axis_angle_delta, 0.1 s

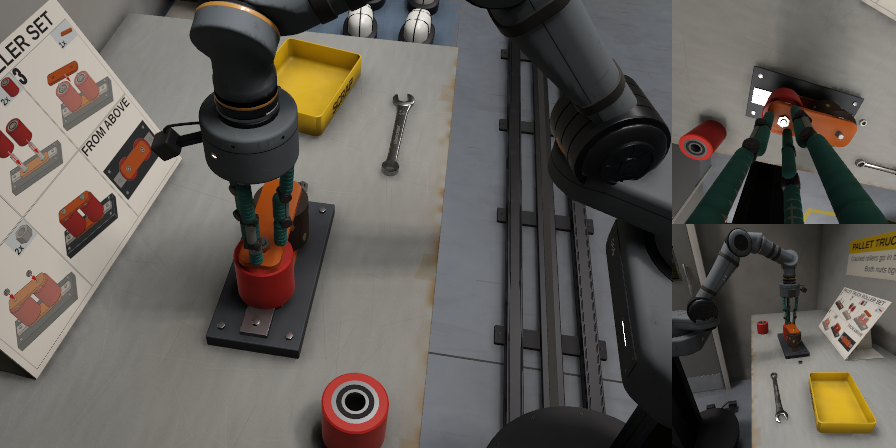R 587 56 124, 0 0 -100, 85 -52 0, 32. Base. Camera 408 599 757, 11 -67 -73, -99 -17 1

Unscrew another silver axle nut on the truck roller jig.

position: 0.0 0.0 -0.2; rotation: 0.90 0.35 0.28 0.1; gripper: 2.3
base: 0.0 0.0 0.0
